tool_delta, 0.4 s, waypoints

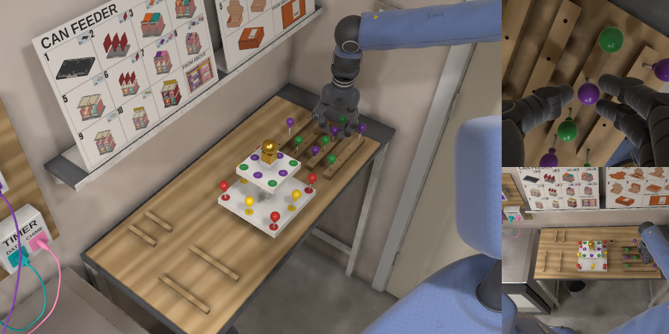R 261 1001 1162, 0 100 8, 97 2 -23, 25, tips 0 -24 176, 15 23 178, -15 23 178. Base. Camera 1091, 1 71 70, 100 -1 0

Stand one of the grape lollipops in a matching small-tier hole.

R502500500500500500491t500505500i500494500m500495500 B500500500
